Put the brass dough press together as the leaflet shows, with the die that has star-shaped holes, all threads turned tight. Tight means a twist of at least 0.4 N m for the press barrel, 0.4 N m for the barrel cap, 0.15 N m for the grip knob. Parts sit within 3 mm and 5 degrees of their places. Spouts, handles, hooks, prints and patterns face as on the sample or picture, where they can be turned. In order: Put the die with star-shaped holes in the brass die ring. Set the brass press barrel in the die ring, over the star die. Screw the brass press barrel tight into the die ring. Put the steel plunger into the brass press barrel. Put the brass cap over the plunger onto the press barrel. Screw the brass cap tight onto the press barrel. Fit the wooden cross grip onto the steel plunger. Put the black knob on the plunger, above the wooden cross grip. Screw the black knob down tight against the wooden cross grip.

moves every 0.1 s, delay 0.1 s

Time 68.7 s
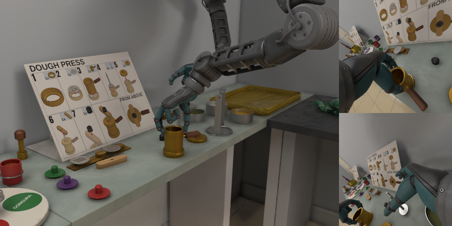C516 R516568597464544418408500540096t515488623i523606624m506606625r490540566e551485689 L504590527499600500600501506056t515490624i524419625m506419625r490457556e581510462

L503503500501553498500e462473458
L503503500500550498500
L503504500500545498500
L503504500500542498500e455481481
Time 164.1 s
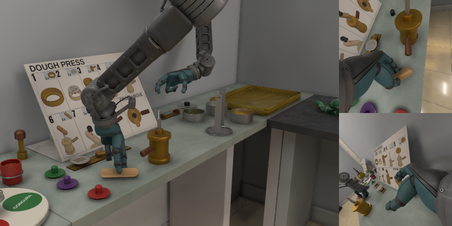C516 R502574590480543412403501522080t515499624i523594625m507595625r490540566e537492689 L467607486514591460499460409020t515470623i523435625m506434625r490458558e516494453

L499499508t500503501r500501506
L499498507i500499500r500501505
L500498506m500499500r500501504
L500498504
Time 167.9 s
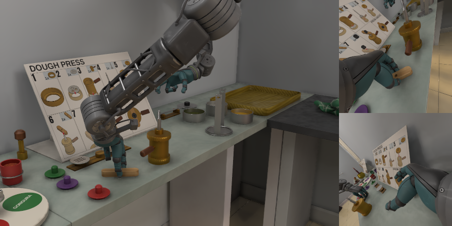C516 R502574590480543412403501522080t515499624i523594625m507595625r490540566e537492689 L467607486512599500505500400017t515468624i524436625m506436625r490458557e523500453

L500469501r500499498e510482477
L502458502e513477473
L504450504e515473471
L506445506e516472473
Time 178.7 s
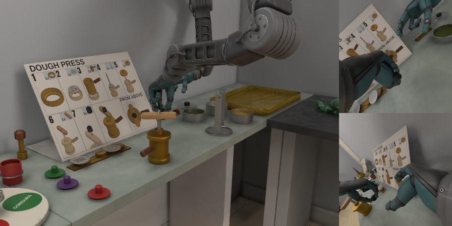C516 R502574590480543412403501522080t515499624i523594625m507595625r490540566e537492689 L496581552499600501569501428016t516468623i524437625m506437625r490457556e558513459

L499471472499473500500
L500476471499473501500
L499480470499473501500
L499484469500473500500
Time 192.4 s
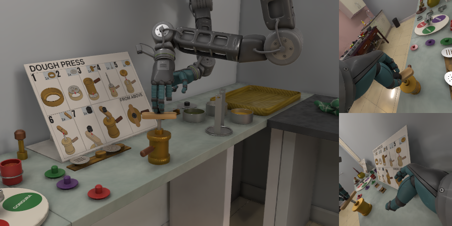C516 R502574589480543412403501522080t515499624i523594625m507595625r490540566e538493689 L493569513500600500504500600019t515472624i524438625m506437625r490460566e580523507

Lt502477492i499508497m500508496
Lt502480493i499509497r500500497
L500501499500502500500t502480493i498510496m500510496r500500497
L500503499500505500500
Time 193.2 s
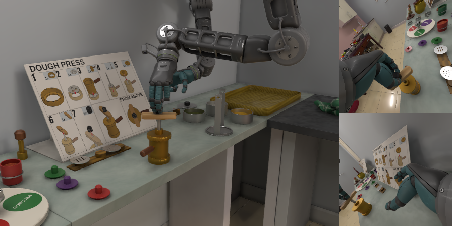C516 R502574590480543412403500522080t515499624i523594625m507595625r490540566e538493689 L492569513500600500532500595016t516469624i524439625m506438624r490459558e583522496

L500503500500554499500t502479493i499509497r500499498
L500502500501556500500e504471422
L500502500501557500500r500499499
L500502500501557499500
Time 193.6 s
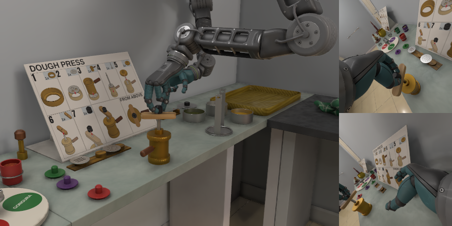C516 R502574589480543412403501522080t515499624i523594625m507595625r490540566e538493689 L493569513500600499584501554015t516469624i524439625m506438625r490458556e586515474

L500503501501557499500e478455432
L500503501501556499500
L501502500501554499500
L501503501501551499500
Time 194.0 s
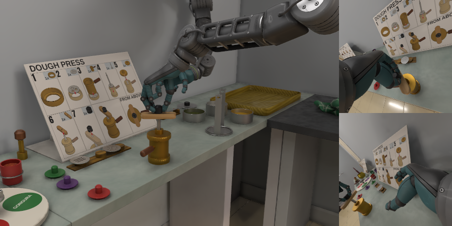C516 R502574589480543412403501522080t515499624i523594625m507595625r490540566e538492689 L493570514500600499595500468015t516469624i524439625m506438625r490457556e575494442

L501503501502547499500
L500502500502543499500
L500502500501539500500
L500502500501538500500
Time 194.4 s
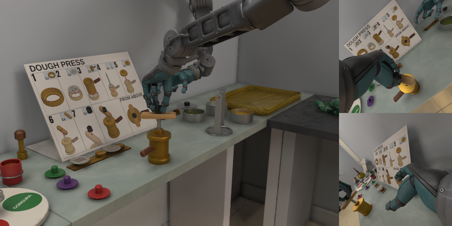C516 R502574589480543412403500522080t515499624i523594625m507595625r490540566e538493689 L494570514499600499559500419015t516469624i524439625m506438625r490457556e561483433

L501503500501538499500
L500502501501539499500
L501502501501542499500
L501502501501549499500
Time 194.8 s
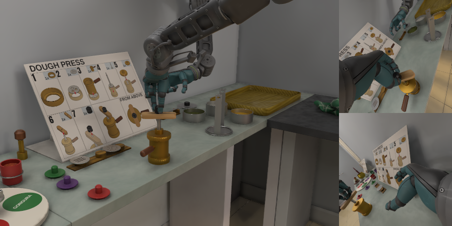C516 R502574589480543412403500522080t515499624i523594625m507595625r490540566e538492689 L494570514499600500516500401015t516469624i524439625m506438625r490457556e552482432

L501502501500554499500
L501502501500557499500e454514518
L501502501500557499500
L501502501500557498500
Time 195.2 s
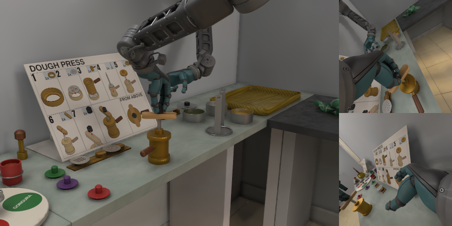C516 R502574589480543412403500522080t515499624i523594625m507595625r490540566e538493689 L494571513499600500443500418015t516469624i524439625m506438625r490457556e537486436

L501502501500557499500
L501502500500557499500e458504526
L501502500500557499500t500479492i498508497
L501502500499557499500
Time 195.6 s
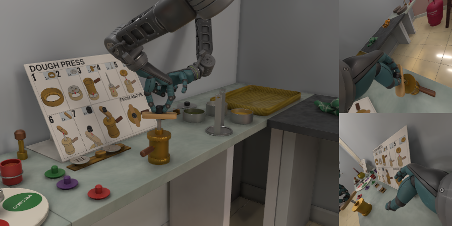C516 R502574589480543412403500522080t515499624i523594625m507595625r490540566e538493689 L494571513500600501401500483015t516469624i524439625m506438625r490457556e520489446

L501502500499557499500
L501502500499557500500e469492522
L501502500500557500500e464481521
L500502501500557500500e462474522
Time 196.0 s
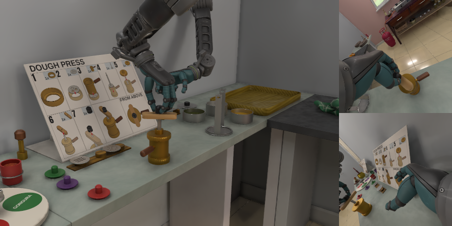C516 R502574589480543412403500522080t515499624i523594625m507595625r490540566e538492689 L494571513500600501426499567015t516468623i524438625m506438625r490457556e503485456

L500501500499552499500e466474521
L501501500499542500500
L501502499499529500500
L500502499500515500500
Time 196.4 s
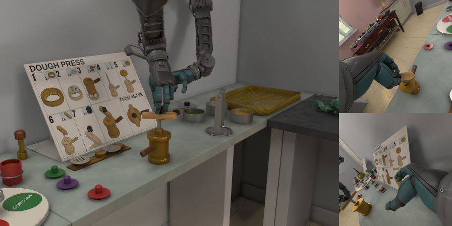C516 R502574589480543412403500522080t515499624i523594625m507595625r490540566e538493689 L495571512500600500477500597015t516468623i524438625m506438625r490457556e493478463

L500501500
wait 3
Lt500488497i499506499m500506498
Lt500498500i500501500m500501500
Lt500502500i500498500m500498500
Lt500503500i500496500m500496500
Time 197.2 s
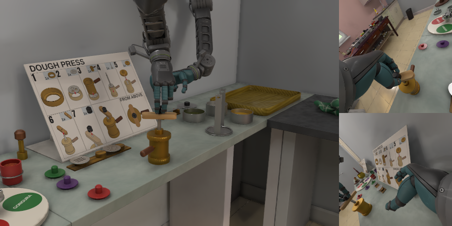C516 R502574589480543412403500522080t515499624i523594625m507595625r490540566e538493689 L494571513500600500481500598017t516470624i524438625m506438625r490457556e493477463

Lt500505500i500494500m500493500r500501502
Lt500506500i500494500m500494500r500501505
Lt499504500r500501505
Lr500501506
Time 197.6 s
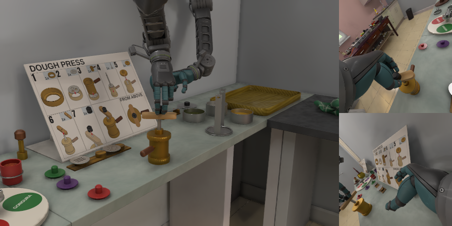C516 R502574589480543412403501522080t515499624i523594625m507595625r490540566e538493689 L495571512500600500481500598030t516476624i524431625m506430625r490458559e493477463

L500500500500496500500r500501505
L500499500500486500500r500501504
L499498500500472500500
L499498500500457500500
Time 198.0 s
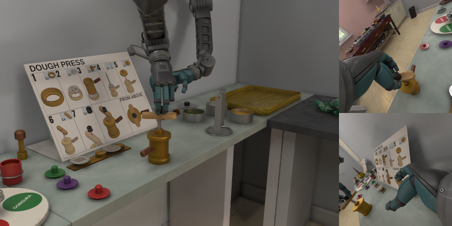C516 R502574589480543412403501522080t515499624i523594625m507595625r490540566e538493689 L495571512500600500468500595032t515477624i524430625m506430625r490460565e495479461

L500499500500448500500m501500500
L501499500500444500500
L501499500500444500500e524506478
L500500500501444500500
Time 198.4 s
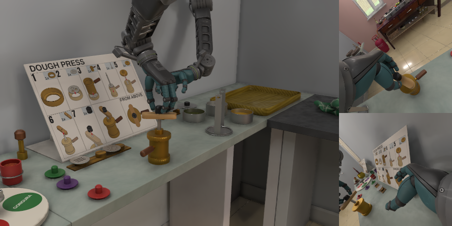C516 R502574589480543412403501522080t515499624i523594625m507595625r490540566e538493689 L494570513500600500418500557032t515477624i524430625m507430625r490460566e501483456

L500500500501444500500
L500500500500444500500
L500500500500444500500e537497473
L499500500500444501500
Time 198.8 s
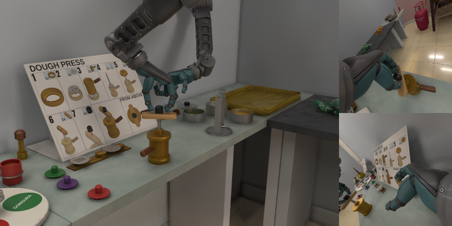C516 R502574589480543412403501522080t515499624i523594625m507595625r490540566e538492689 L494570513500600500405500470032t515477624i524430625m507430625r490460566e518484443

L500500500500444501500
L501501501500444501500
L501500501500444501500e544489479
L500500500500445501500
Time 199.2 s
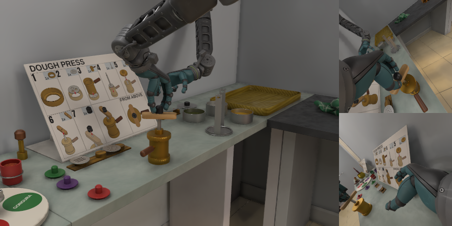C516 R502574589480543412403501522080t515499624i523594625m507595625r490540566e538493689 L494570513500600500456500410032t515477624i524430625m507430625r490460566e536481434

L500500500500448501500
L501500501500454501500e538498493
L501500502500460501500e540507499
L501500502500462501500e540512504
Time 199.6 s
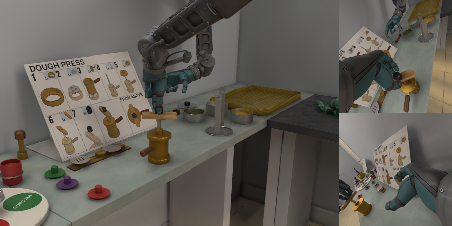C516 R502574589480543412403501522080t515499624i523594625m507595625r490540566e538493689 L494570513500600500526499403032t515477624i524430625m507430625r490460566e552480431

L501500501500463501500
L500500501500464501500
L500500501499464501500
L500500501499459501500
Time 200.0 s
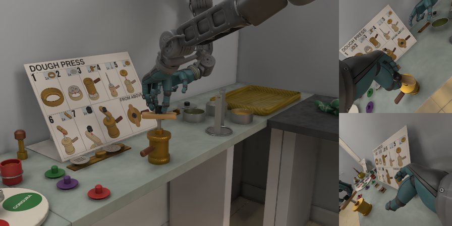C516 R502574589480543412403501522080t515499624i523594625m507595625r490540566e538492689 L494570514500600500570500429032t515477624i524430625m507430625r490460566e565485434

L500500501499454501500
L499500500500449501500
L499500500499445501500
L499500500499443501500
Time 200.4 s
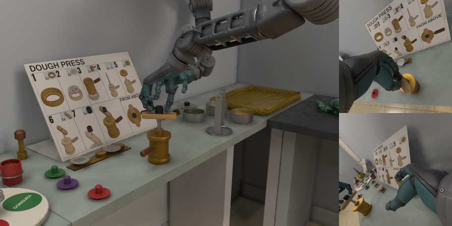C516 R502574589480543412403501522080t515499624i523594625m507595625r490540566e538492689 L493569514500600500599500488032t515477624i524430625m507430625r490460566e578499447

L500500501499442501500
L501500501499443500500
L501500501499443500500
L500500502499451500500
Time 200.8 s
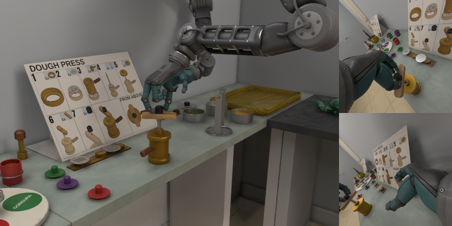C516 R502574589480543412403501522080t515499624i523594625m507595625r490540566e538492689 L493569513500600501577500564032t515477624i524430625m507430625r490460566e585516476

L500500503499462499500e491520552
L500500502499477499500
hold
hold
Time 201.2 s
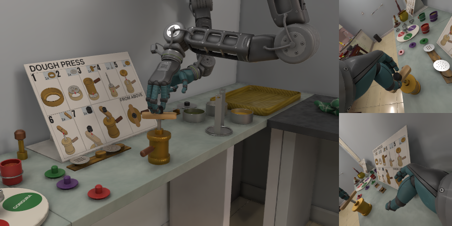C516 R502574589480543412403500522080t515499624i523594625m507595625r490540566e538492689 L493569513500600500539500592032t515477624i524430625m507430625r490460566e582521490

hold
hold
hold
Rt500503500i500498500m500499500 Lt500493500i500507500m500504500
Rt500509501i500495501m500496500r500500499 Lt500490500i500509500
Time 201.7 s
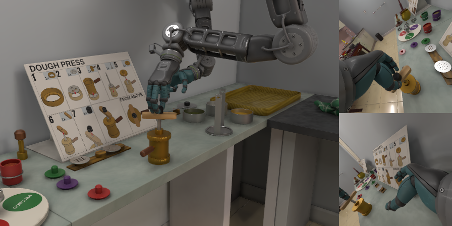C516 R502574589480543412403501522080t515499624i523594625m507595625r490540566e538492689 L493569513500600500540500592032t515477624i524430625m507430625r490460566e582521490

Rt500502500i500498500m500499500r500500501 Lt500496500i500504500m500505500
Rt500510500i500494500m500495500r500500499 Lt500503500i500504500m500505500
Rt500498500i500499500m500498500r500500501 Lt500503500i500499500m500505500
Lt500498500i500501500m499500500
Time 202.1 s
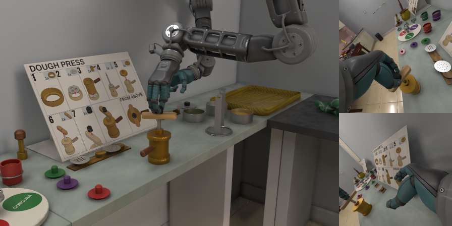C516 R502574589480543412403500522067t515508624i523589625m507591625r490540565e538492689 L493569513500600500540500592021t515473624i524437625m507436625r490460566e582521490

Lt501488497i499504498m499503498r500500499
Ri500501500 Lt502482495i499507498m499505497r500500497
R500500498 L500501500m500506497
R498499493499499501500 L500502499500503500500i499507498m500507498r500500497
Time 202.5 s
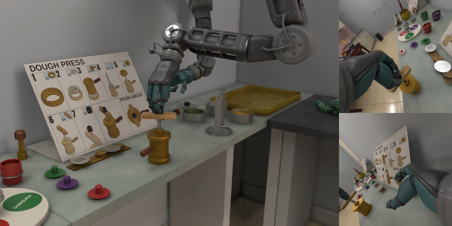C516 R502574589480543412403501522072t515503625i523590626m507590625r490540566e538492689 L493569513500600500540500592017t515470624i524438625m506437625r490460564e582521490

R497498485498498501500 L500503499500509500500t501486496i499508498r500500497
R495497475498497502500 L500503499500517500500t501485496m500507498
R495496467497496502500 L500503500501527500500t501482494i498508497m500508497r500499497
R494495461496495503500 L501502499501541500500t501480493i498508497e504479444
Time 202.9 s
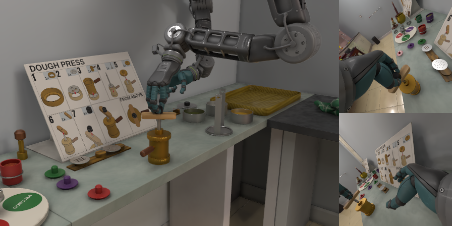C516 R501573582482540410402499519072t515503625i523590626m507590625r490540566e538497685 L492570513500600499555501584016t515469624i524439625m506438624r490460560e584519482

R493495457495494503500 L501502500500552499500m500508497r500499497
R492495455495494503500 L500502499500556499500i499509497e491461426
R492494457495494504500 L500502501501557499500r500499498
R493494458496494503500 L501502500501557499500
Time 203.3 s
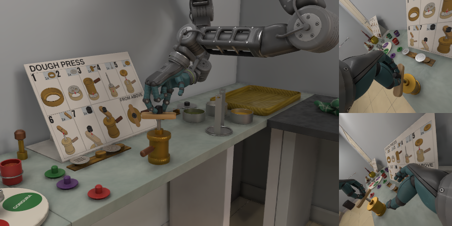C516 R498571564488533406401496512072t515503625i523590626m507590625r490540566e537506676 L493570514500600499596500527015t515469624i523440624m506438624r490458557e581504454

R492494458496494503500 L501502500502556499500
R493495461496494503500 L501502500502553499500
R493496464496495502500 L501502500501549499500
R494497469496496502500 L500502500501544499500
